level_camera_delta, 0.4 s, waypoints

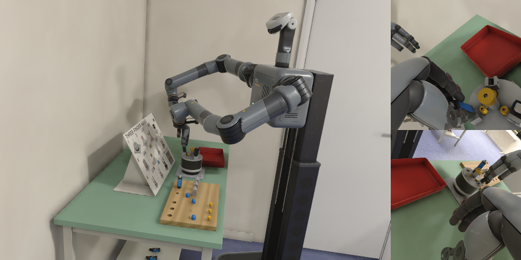R -65 508 1810, 1 100 0, 36 0 -93, 36, tips 17 20 123, 26 73 125, 6 73 124, -13 40 66. L -13 523 1500, 5 100 3, -11 3 -99, 12, tips 17 -32 124, 25 -60 125, 6 -60 124, -14 -43 56. Base. Camera 679, 2 29 96, 100 -8 0

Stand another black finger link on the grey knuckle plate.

R500500500500500500499t500500500i500500500m500500500r500500500 L500505500500500500488t502480493i499513495m500507497r500500500 B500500500
